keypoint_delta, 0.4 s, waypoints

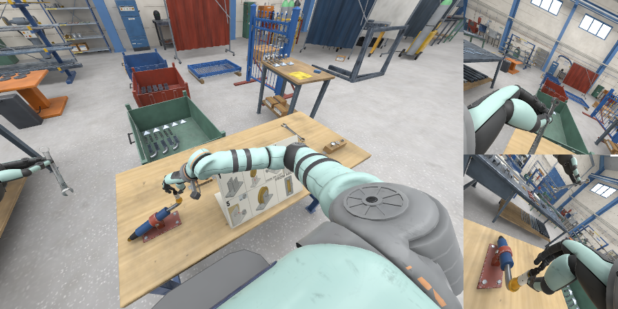R -208 502 300, -17 98 2, -97 -17 15, 22, tips 13 22 104, 20 57 105, 5 56 105. L -476 302 261, 50 31 81, 85 -1 -53, 0, tips 17 -34 104, 19 -45 105, 5 -39 104. Base. Head -29 46. Camera 713, 0 72 70, 100 0 0

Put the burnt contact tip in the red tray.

R500501500495498501504500500t500503500i500497500m500497500 L500500500t490472484i496518491m499511493 B500500500 E500499
